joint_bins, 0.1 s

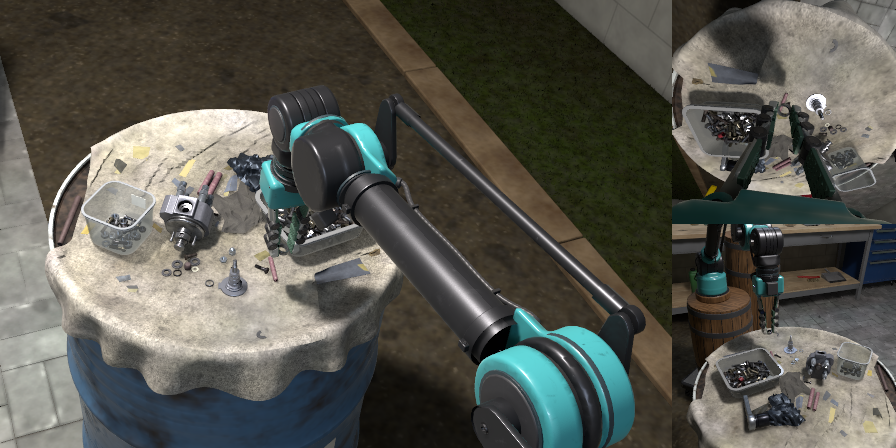R joints -49 41 96 -1 83 6, 751 571 100, 9 8 -99, -68 74 0, 19. Camera -99 260 1009, 70 19 -69, 36 -93 11

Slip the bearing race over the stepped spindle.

126 126 129 128 123 97 29
